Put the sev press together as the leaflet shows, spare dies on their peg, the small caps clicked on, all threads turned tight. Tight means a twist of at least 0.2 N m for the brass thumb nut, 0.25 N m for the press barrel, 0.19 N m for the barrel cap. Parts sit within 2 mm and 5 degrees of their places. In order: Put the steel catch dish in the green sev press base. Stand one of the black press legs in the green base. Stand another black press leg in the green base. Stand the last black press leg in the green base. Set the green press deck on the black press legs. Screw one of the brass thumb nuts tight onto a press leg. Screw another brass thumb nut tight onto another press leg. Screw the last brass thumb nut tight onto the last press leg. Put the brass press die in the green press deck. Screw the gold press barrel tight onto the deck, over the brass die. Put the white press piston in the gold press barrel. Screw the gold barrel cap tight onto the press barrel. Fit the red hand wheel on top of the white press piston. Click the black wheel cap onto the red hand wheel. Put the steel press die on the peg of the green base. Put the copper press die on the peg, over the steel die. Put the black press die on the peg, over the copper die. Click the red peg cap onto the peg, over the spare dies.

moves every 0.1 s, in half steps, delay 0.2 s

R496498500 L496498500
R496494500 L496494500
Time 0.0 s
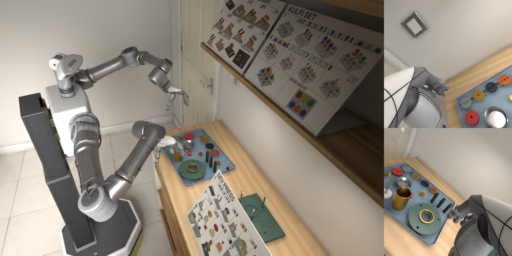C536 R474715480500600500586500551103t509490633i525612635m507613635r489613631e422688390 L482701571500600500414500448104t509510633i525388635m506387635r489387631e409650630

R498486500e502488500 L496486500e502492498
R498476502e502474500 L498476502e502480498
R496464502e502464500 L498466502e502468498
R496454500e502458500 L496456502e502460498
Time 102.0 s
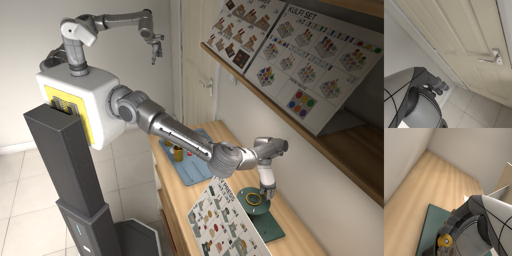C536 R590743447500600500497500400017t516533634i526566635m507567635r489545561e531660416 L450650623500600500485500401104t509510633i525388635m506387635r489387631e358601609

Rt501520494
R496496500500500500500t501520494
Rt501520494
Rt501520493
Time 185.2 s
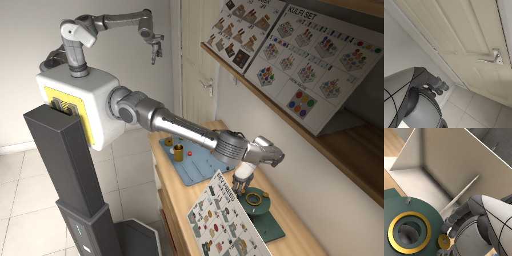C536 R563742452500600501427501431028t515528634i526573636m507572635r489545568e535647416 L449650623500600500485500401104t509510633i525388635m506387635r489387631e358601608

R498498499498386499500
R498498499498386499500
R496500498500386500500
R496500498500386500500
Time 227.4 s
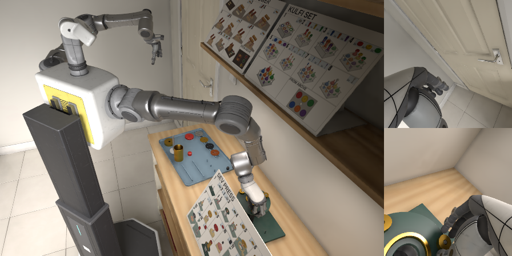C536 R572742426500600500561500421028t515528634i526572635m507573635r489544571e535615417 L449650623500600500485500401104t509510633i525388635m506387635r489387631e358600609

hold
hold
Rt500503500i500498500m500499500
R496496498500504500500t501506500i500495500m500495500
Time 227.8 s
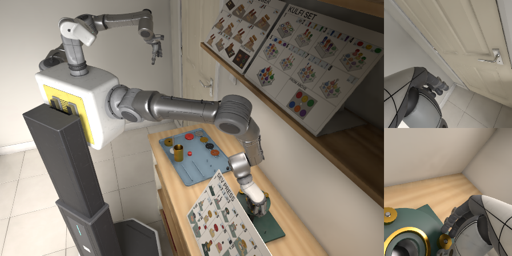C536 R572742427500600500565500424028t515529634i526572635m507573635r489544571e535614416 L449650623500600500485500401104t509510633i525388635m506387635r489387631e358600609

hold
R496498498500506500500t500501500i500495500m500495500
Ri500499500m500495500
R498498499501512498500m500495500
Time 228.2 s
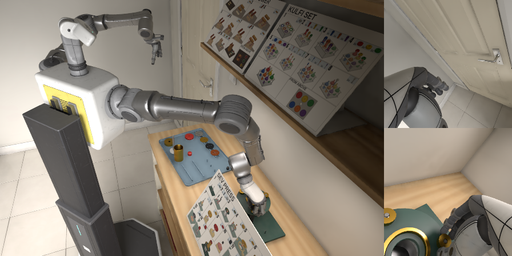C536 R572742426499600500563500423021t515531635i526569636m507568635r489544571e535614417 L449650623500600500485500401104t509510633i525388635m506387635r489387631e358600609

R498498499501548498500t501503499i499498499m500500499e511518517
R497498501500588500500t501512497i499494498m500498498r500500499
R497498501500608500500t502520494i498491497m500494497r500500497
R498498499499612502500t503525492i498489496m499491496
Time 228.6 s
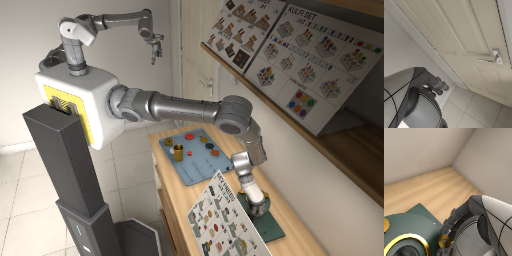C536 R572742426500600500544500410020t515530635i526567635m507566635r489544571e535615418 L449650623500600500485500401104t509510633i525388635m506387635r489387631e358600609

R498498499499614502500t502523493i498489497r500500497
R499498497500614500500t502523493r500500497
R499496497500614500500t502522493m500492497r500500497
R497496496500614500500t502522493i498488496r500500497
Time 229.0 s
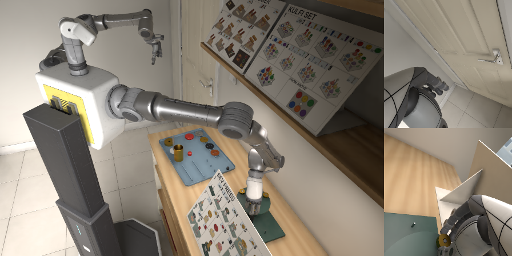C536 R572742427500600500466500406017t516533634i525567635m506565634r489544568e538623421 L449650623500600500485500401104t509510633i525388635m506387635r489387631e358600609

R497498496501614498500t502522492r500501497
R497498496501614498500t502522493r500501497
R497498496501614498500t502523493r500501497
R497498496503614499500t502522493
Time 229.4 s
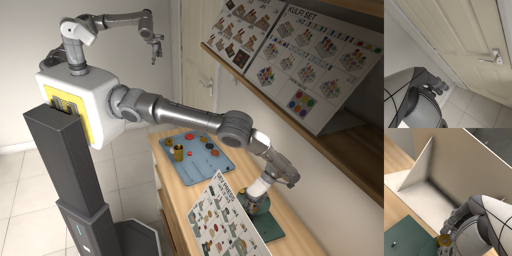C536 R572742427500600499409500459017t516532634i525567635m506565635r489545564e538631421 L449650623500600500485500401104t509510633i525388635m506387635r489387631e358600609

R496498495503612499500t502523492m500493497r500501498
R496496495501612498500t501523492e486490463
R496496495500614500500t501523492r500501499
R496496495501616498500t501523492
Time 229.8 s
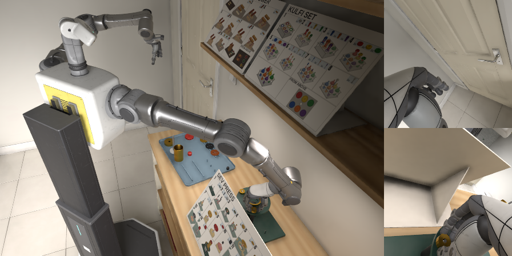C536 R572742427500600500407500537017t516532634i525566635m507565635r489546561e536635415 L449650623500600500485500401104t509510633i525388635m506387635r489387631e358600609

R495496497501614498500t501523492
R493496496501608498500t501522492
R493496496501570498500t501523492
Rt501523492
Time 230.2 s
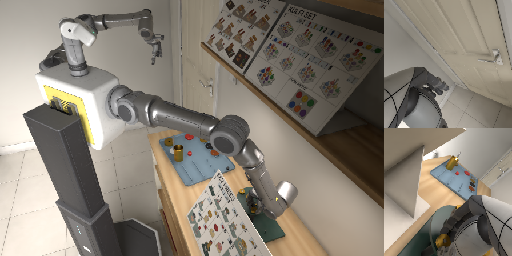C536 R573742427500600500462500593017t516532634i525567635m507565635r489546560e532627408 L449650623500600500485500401104t509510633i525388635m506387635r489387631e358600609

Rt501522493
R492496498500500500500t501522493
Rt501522493
Rt501522493
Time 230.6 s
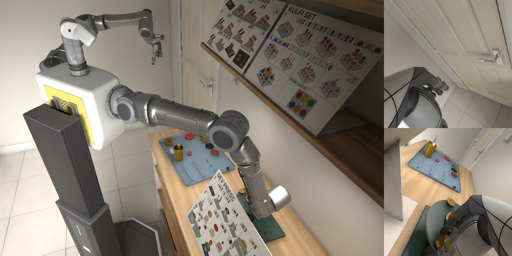C536 R573742427500600500482500598017t516532634i525567635m507565635r489546560e531621406 L450650623500600500485500401104t509510633i525388635m506387635r489387631e358600609

R496496500t501522493
Rt501522493
Rt501522493
Rt501522493
R496498500t500522493
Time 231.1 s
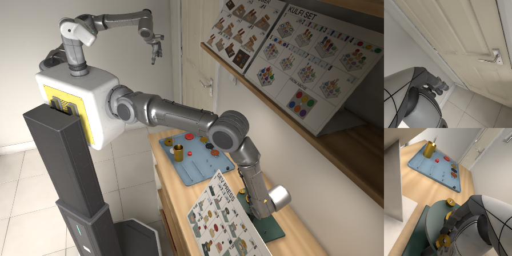C536 R573742427500600500483500598017t516532634i525567635m507565635r489546560e531622406 L449650623500600500485500401104t509510633i525388635m506387635r489387631e358600609

Rt500522493
Rt500522492
Rt500523492
Rt500521493i499489496
R494496499t500510498i499495499m500497499
R493496496500498500500t500499500i499500500m500500501
R493496496500494500500i499501500m500501500
R493496496500492500500
R494496499500464500500t500500499i500501500m500501499
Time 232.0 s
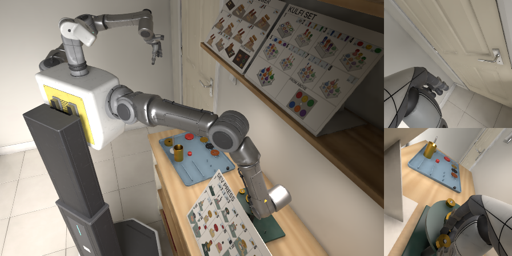C536 R572742427500600500482500598020t515531635i525568636m507566635r489546560e531622406 L449650623500600500485500401104t509510633i525388635m506387635r489387631e358600609

R494496499501424498500t500499500i500501500m500501500
R496496498500398500500t499497500i500504500m500504500
R497496496497388501500t499496500
R498496499497386501500t500498500
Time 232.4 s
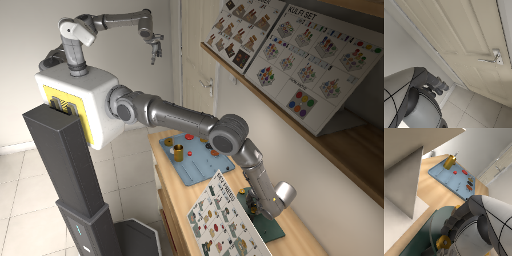C536 R572742427501600501448500585023t515529634i525569636m507568635r489546560e531626407 L449650623500600500485500401104t509510633i525388635m506387635r489387631e358600609

R498496499499386502500t500501500m500502500r500499504
R496494500499386502500r500499506
R496494498497388501500i501500500r500499506
R496496498497386501500t500501500m500501500r500499506
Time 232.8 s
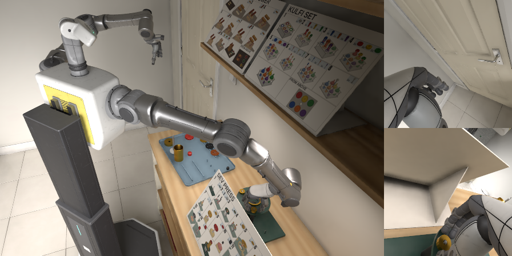C536 R572742426500600501402500522028t515527634i525572636m507571635r489546562e535634414 L450650623500600500485500401104t509510633i525388635m506387635r489387631e358600609

R498496499497386501500r500498505
R498496499498386499500
R498496499498386499500
R497496501498386499500
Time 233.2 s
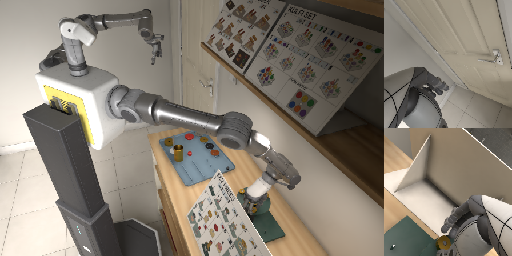C536 R572742426500600501416500445028t515528634i526572636m507573635r489544570e538631420 L449650623500600500485500401104t509510633i525388635m506387635r489387631e358600609

R497496501498386499500
R497498501498386499500
R497500501498386499500
R497500501500386500500
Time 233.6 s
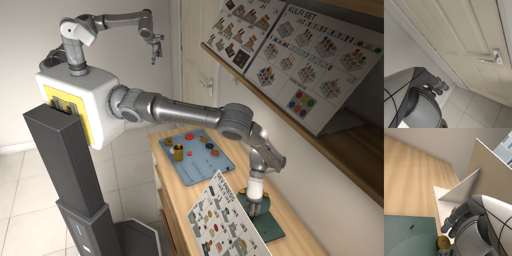C536 R572742426500600501482501402028t515528634i526572636m507573635r489543571e537623420 L449650623500600500485500401104t509510633i525388635m506387635r489387631e358600609

R498500499500388500500
R496500500500414500500
R493498501500458500500
Rr500500501
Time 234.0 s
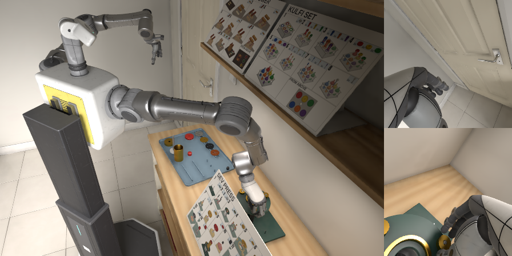C536 R572742426499600500557500418028t515528634i526572636m507573635r489543571e535616417 L449650623500600500485500401104t509510633i525388635m506387635r489387631e358600609

R497498501501498498500
hold
hold
R496498498500502500500t500501500i500499500
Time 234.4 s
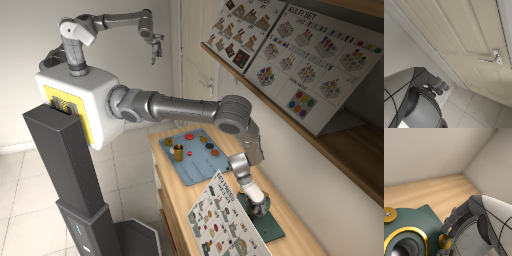C536 R572742427500600500565500424028t515528634i526572636m507573635r489543571e534614416 L449650623500600500485500401104t509510633i525388635m506387635r489387631e358600609

Rt501505500i500495500m500497500
R496498498500504500500t501506500i500494500m500496500
R496498500500506500500t500503500i500494500m500496500
R498498499t500500499i500499499m500495500
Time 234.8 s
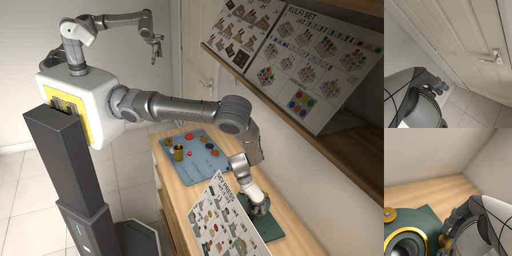C536 R572742426500600500565500424024t515530635i526569636m507571635r489543572e534614416 L449650623500600500485500401104t509510633i525388635m506387635r489387631e358600609

R498498499500504500500i499499499m500495500
R496498498500512500500t501504499i499497499m500501500
R496498500498548499500t501513498i499494499m500499499r500500498
R498498499498586499500t502519495i499490498m500495497r500500497e516532525
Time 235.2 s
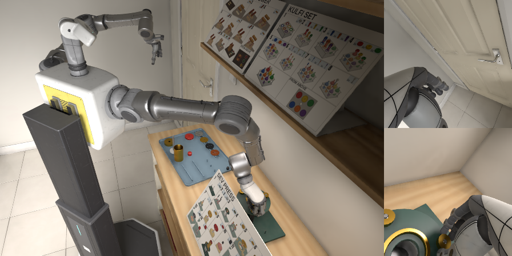C536 R572742426500600500562500421022t515529634i526568635m507567636r489543572e534614416 L449650623500600500485500401104t509510633i525388635m506387635r489387631e358600609

R498498499500608500500t502518495m500493497r500500497
R498498499500614500500t502520494i498489497r500500497
R499498497500614500500t502521493i497489496m500493497r500500497
R497498496500612500500t502522493i497488496r500500497
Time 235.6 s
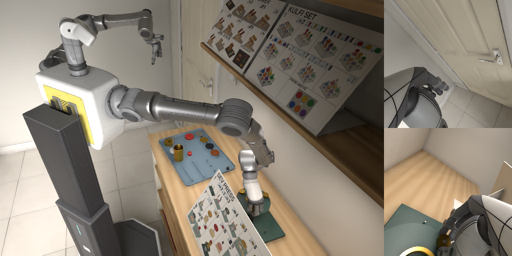C536 R572742427500600500506500400018t516532634i527567636m507566634r489543569e537619420 L449650623500600500485500401104t509510633i525388635m506387635r489387631e358600609

R497498496500614500500t502522493r500500497
R497498496500614500500t502523492r500501497
R497498496501614498500t502522492r500501497
R497498496501612498500t502522492r500501497
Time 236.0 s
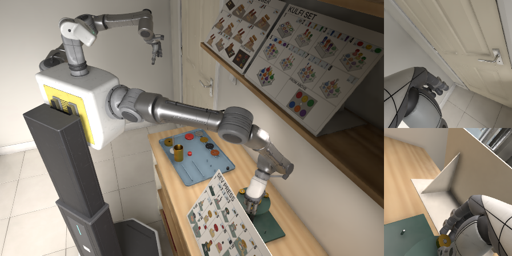C536 R572742427500600499432499427017t516532634i526566636m507566634r489543565e538628422 L449650623500600500485500401104t509510633i525388635m506387635r489387631e358600609

R496496495501612498500t502522493r500501498
R496496495501614498500t502522493
R496498495501614498500t502522493r500502499
R496496495501614498500t502522493
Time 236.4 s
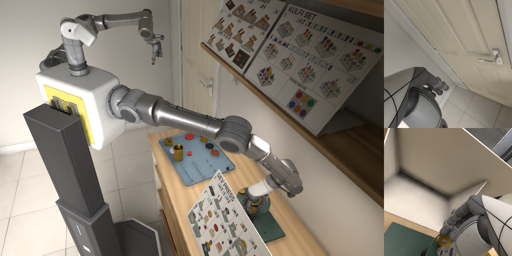C536 R572742427500600499400500498017t516532634i526566636m507566634r489545561e537635419 L450650623500600500485500401104t509510633i525388635m506387635r489387631e358600609

R496496495501612498500t502522493
R496496495501612498500t502522493e482456466 Le507500499
R495496497501614498500t502522493
R495496497501608498500t502522493
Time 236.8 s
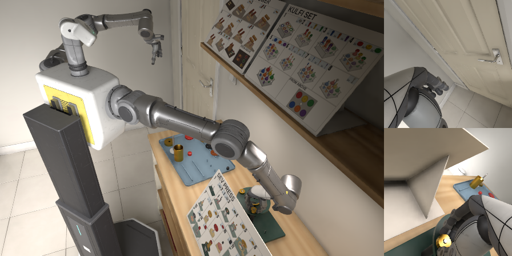C536 R572743427500600500429500571017t516532634i526566636m507566634r489547560e533633410 L449650623500600500485500401104t509510633i525388635m506387635r489387631e358600609

R493496496500570500500t502522493
Rt502522493
Rt501522493
Rt501522493
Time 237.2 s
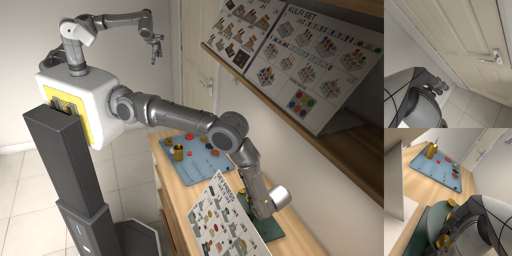C536 R572742427499600500482500598017t516533634i526566636m507566634r489547560e530622406 L449650623500600500485500401104t509510633i525388635m506387635r489387631e358600609

Rt501517495i498491497m500495498
Rt500506498i499497499m500498499
R492496498500496500500t500499500i500501500m500501500
R492496498500492500500
R494496499500484500500t500499500m500501500
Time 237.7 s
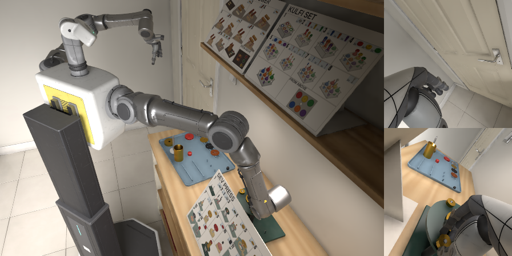C536 R572742427500600500483500598018t516532634i526567636m507566635r489547560e530622406 L449650623500600500485500401104t509510633i525388635m506387635r489387631e358600609

R496496500499450497500i500501500
R496494498499412497500t500498500i500503500m500502500
R496496498500392500500t500497500i500504500m500503500
R498496499499386502500t500497500
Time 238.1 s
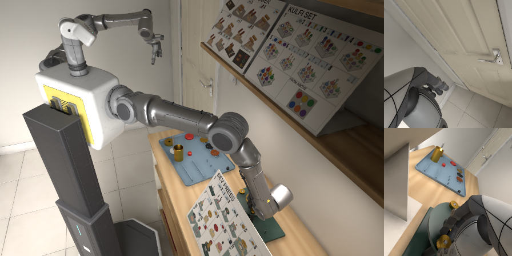C536 R572742427500600500466500594022t515530634i526568636m507569635r489547560e531624406 L449650623500600500485500401104t509510633i525388635m506387635r489387631e358600609

R498496499496386503500t500499500i500503500r500499503
R498496499497386501500t500501500m500501500r500497507
R496496498497386501500r500497507
R496496498497386501500r500499506
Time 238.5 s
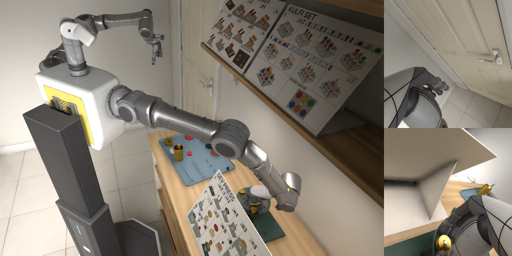C536 R572742427501600501410500543028t515527634i526572636m507571635r489546561e534634412 L450650623500600500485500401104t509510633i525388635m506387635r489387631e358600609

R496496498497386501500t500501500r500500504e516480538
R498496499497386501500r500500503
R498496499497386501500
R497496501497386501500
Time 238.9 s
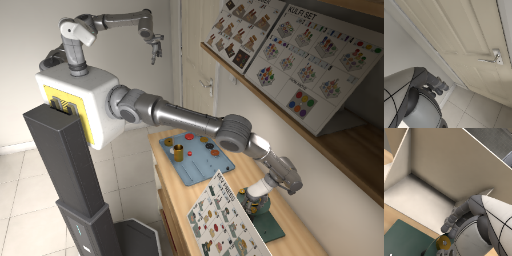C536 R572742426500600501406501465028t515528634i526573636m507572635r489544569e537632419 L449650623500600500485500401104t509510633i525388635m506387635r489387631e358600609

R498496499498386499500
R496496498498386499500
R496498500500386500500
R496500500500386500500
